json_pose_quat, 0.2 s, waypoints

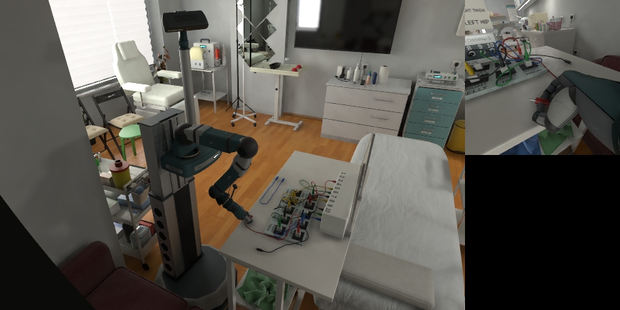R 402 64 847, 44 55 -71, 78 -62 0, 2, tips 18 34 106, 19 57 107, 6 44 69. Base. Camera 1026 -962 1915, -51 71 -49, 82 57 -3
{"arm": {"position": [0.402, 0.064, 0.847], "rotation": [0.164, -0.832, -0.404, -0.344], "gripper": 0.002, "thumb": [0.018, 0.034, 0.106], "index": [0.019, 0.057, 0.107], "middle": [0.006, 0.044, 0.069]}, "base": [0.000, 0.000, 0.000]}

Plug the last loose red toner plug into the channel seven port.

{"arm": {"position": [0.403, 0.066, 0.844], "rotation": [0.164, -0.833, -0.401, -0.345], "gripper": 0.001, "thumb": [0.018, 0.038, 0.104], "index": [0.019, 0.053, 0.105], "middle": [0.006, 0.044, 0.066]}}
